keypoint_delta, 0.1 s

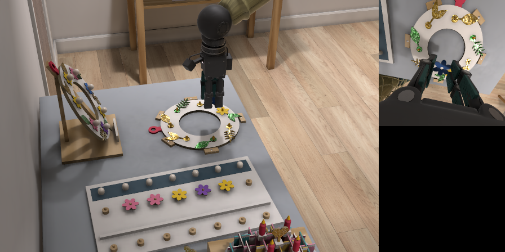R 69 864 1225, 0 100 0, -17 0 99, 34. Camera 961, 1 62 79, 100 -1 0

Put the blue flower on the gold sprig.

R480509556497499505503499497
